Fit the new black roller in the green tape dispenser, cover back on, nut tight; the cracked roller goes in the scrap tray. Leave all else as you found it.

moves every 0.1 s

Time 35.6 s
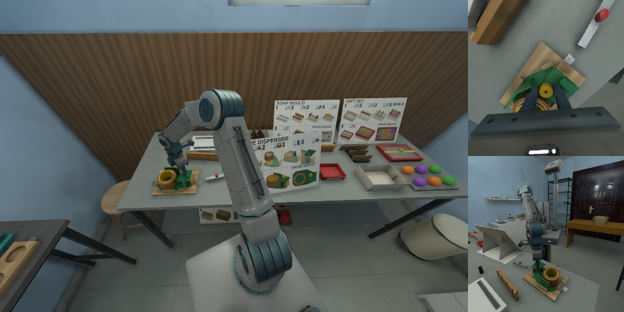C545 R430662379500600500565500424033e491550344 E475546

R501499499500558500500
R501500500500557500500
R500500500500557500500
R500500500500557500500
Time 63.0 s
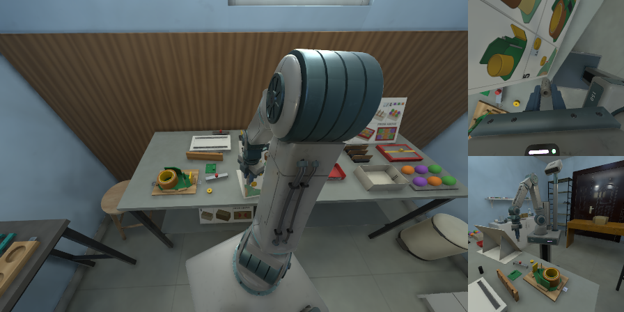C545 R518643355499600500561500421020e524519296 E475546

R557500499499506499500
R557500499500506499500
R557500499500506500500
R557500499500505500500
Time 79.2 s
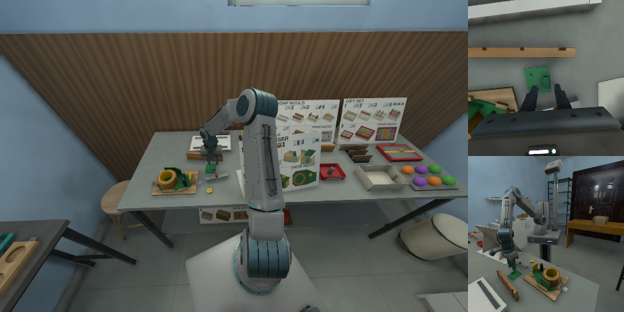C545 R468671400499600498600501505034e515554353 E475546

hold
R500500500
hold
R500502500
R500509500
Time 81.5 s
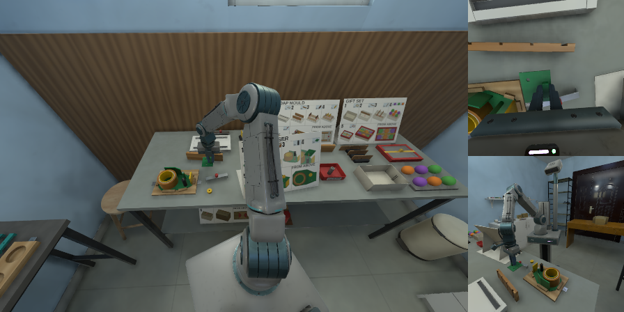C545 R464661397499600500600501505012e514548348 E475546

R463482467
R459493464
R458500464
R460501466
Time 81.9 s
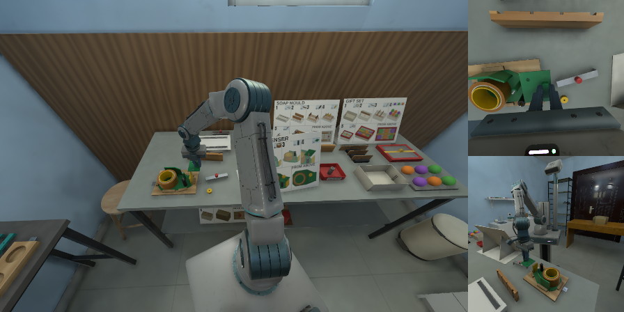C545 R448656383500600500600500505012e506543342 E475546

R469500473
R479499481
R490500491
R497500497
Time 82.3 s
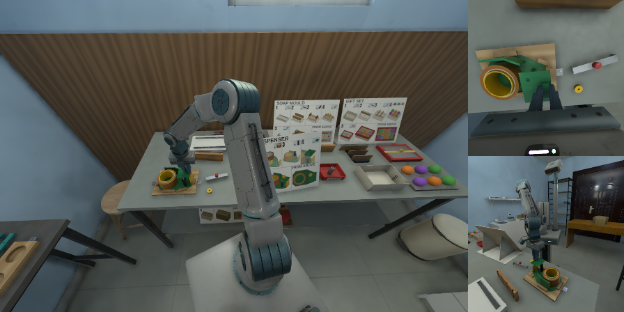C545 R439656374500600499600500505012e500543340 E475546

R500500500
hold
R500501500
R500506500
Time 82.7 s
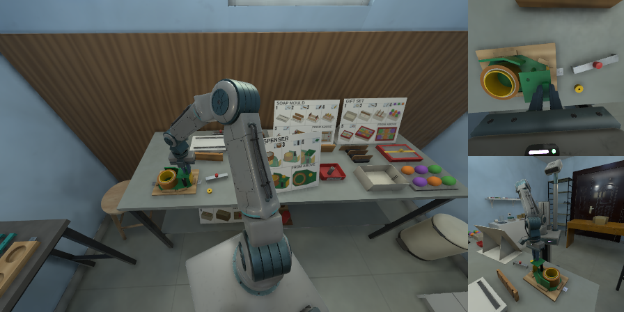C545 R439656374500600499600500505012e500543340 E475546

R500511499
R500513499
R500511500
R500509500
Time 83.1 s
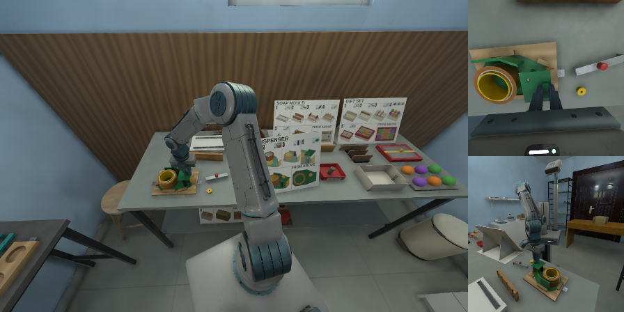C545 R439661374500600499600500505012e498545342 E475546

R500507500
R500505500
hold
hold
R500501500500500500522
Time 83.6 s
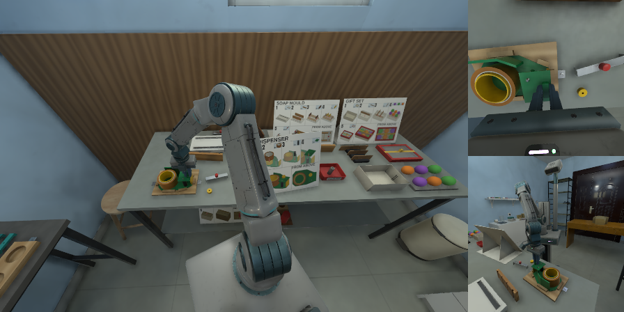C545 R439663374500600499600500505012e498546343 E475546

hold
hold
hold
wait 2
R503486499500499500500
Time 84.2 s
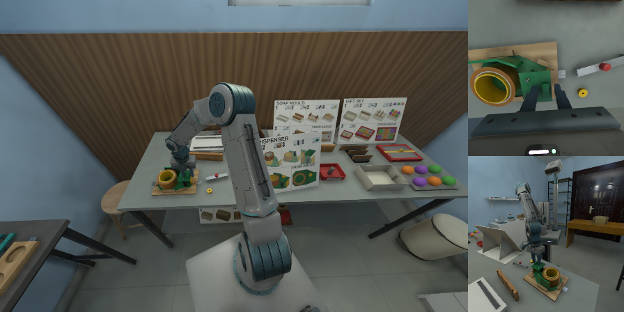C545 R439663374500600499600500505034e498546343 E475546

R508475496500497500500
R524478488500490500500
R540492481500484500500
R549502477500481500500
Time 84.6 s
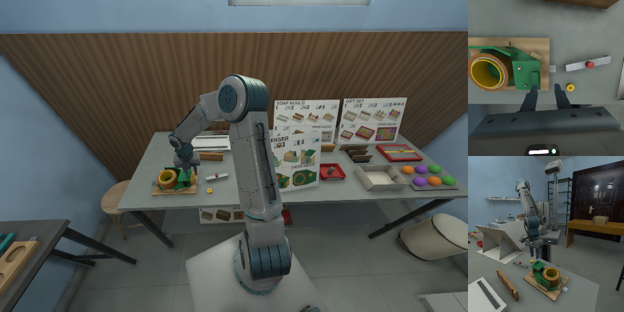C545 R448656370500600500598500517034e506539337 E475546

R548509477499480500500
R540524480499483500500
R530537486499487500500
R517537492
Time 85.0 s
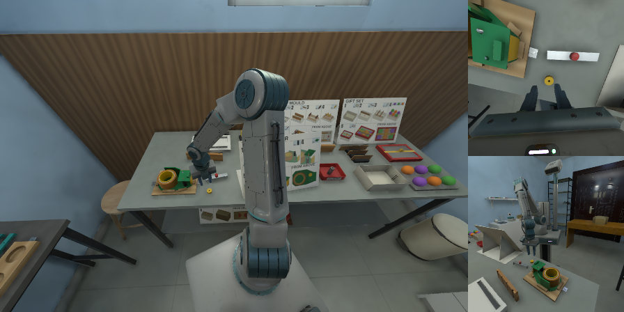C545 R464665362499600499591501540034e514537336 E475546

R506528497500497500500
R501515499
hold
R500500500
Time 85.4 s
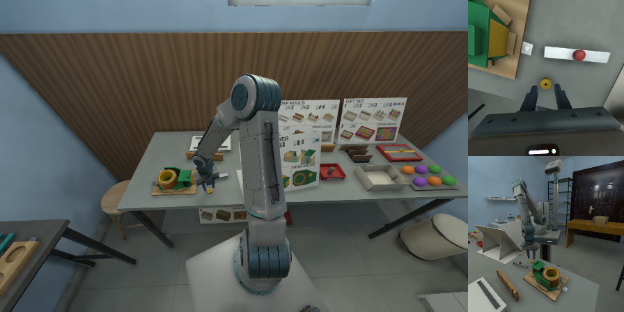C545 R466672361499600499590501543034e512540340 E475546

hold
R500502500
R500509500
R499516500
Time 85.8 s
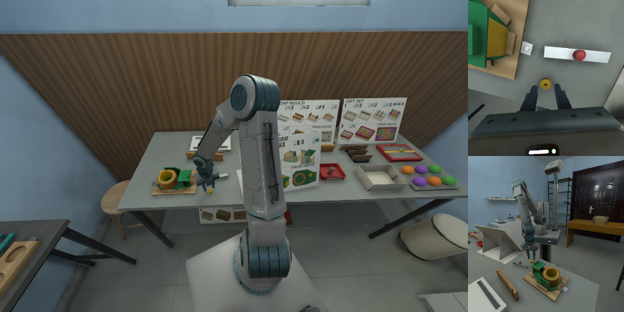C545 R466674361499600499590501543034e511541340 E475546

R499519500
R500517500
R500510500
R500504500
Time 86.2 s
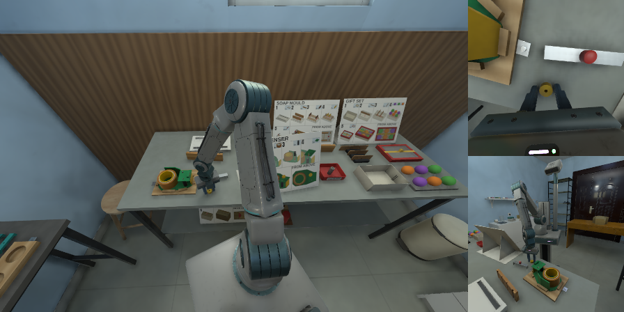C545 R466680361499600499590501543034e507545344 E475546

hold
R501500500500500500466
hold
hold
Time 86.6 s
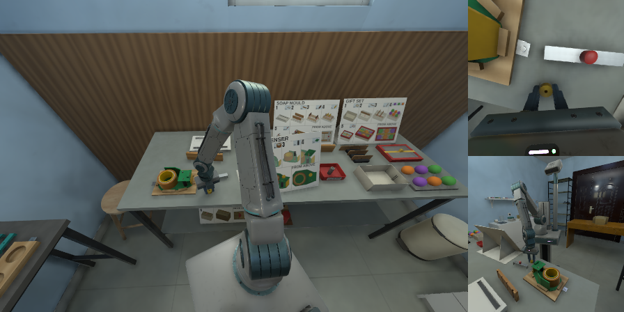C545 R466680361499600499590501543025e507545344 E475546

hold
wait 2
R500488500
R500475500
R500461499
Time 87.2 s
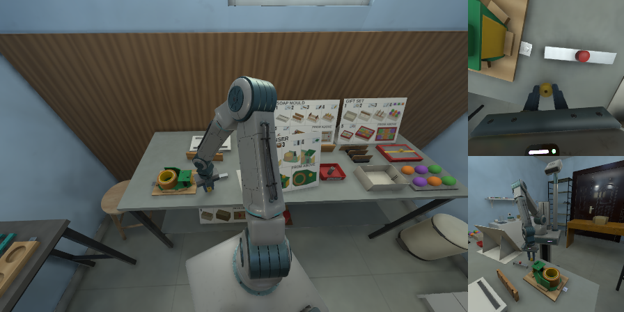C545 R466674361499600499590501543025e510542341 E475546

R498454500
R490452505
R481457510500498499500
R469470516500497499500
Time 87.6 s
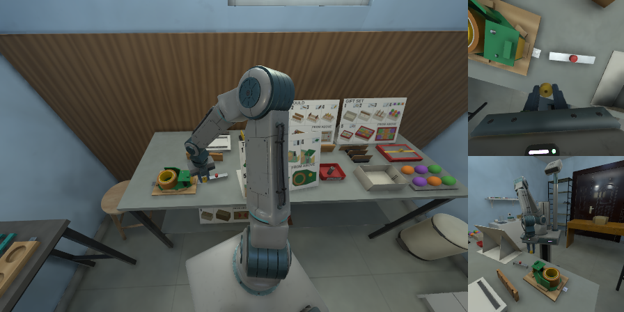C545 R461655364500600500590500544025e516535332 E475546

R460482521500496500500
R455492524500495500500
R454498524500495500500
R455500523500495500500
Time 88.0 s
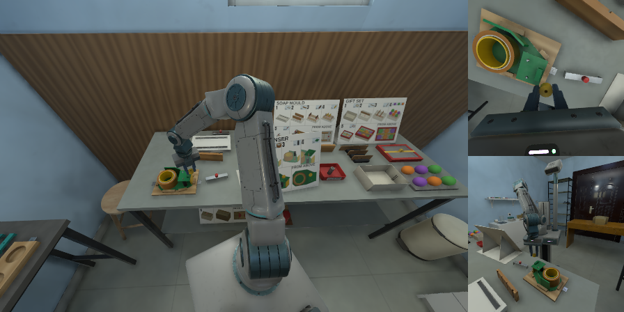C545 R442652373500600499586500550025e508541340 E475546

R458500522500496501500
R467500518501497501500
R477500512501498500500
R489500506
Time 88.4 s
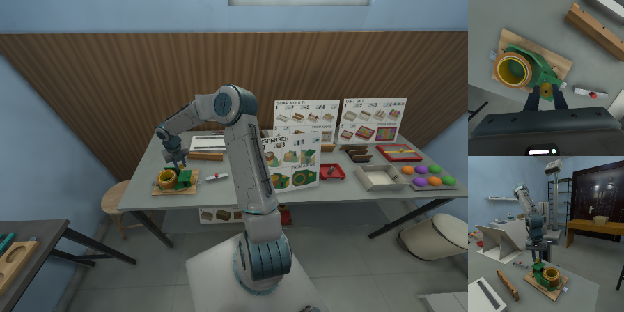C545 R430652379500600499584500554025e500549346 E475546

R496500502
R500500500500500501500
hold
hold
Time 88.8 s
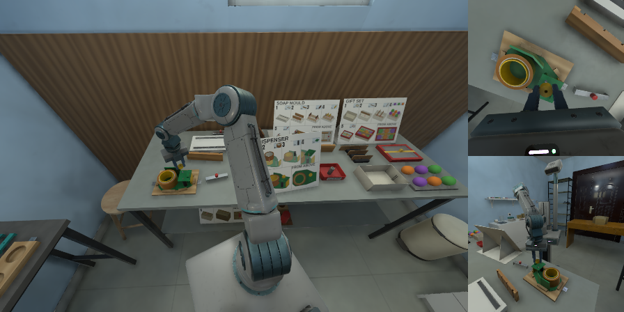C545 R430652379499600499584501554025e499549346 E475546

R500508499
R500517499
R500520500
R501517500
